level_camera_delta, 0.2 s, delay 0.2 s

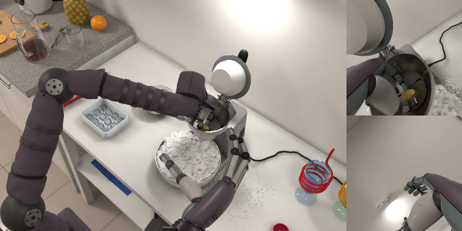R 38 569 417, -19 -1 98, 94 -29 18, 114, tips 15 -24 137, 21 109 141, 4 109 141, -13 110 136, -28 111 118. L 93 984 812, -10 98 -14, -59 -17 -79, 6, tips 15 -26 140, 15 -58 141, 6 -35 80, -9 -32 70, -22 -32 62. Camera 1175, -1 75 66, 100 1 0

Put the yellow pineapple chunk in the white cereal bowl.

R500500500 L500495500503500498494t500491498i501509497m500500493r500499493l500500495
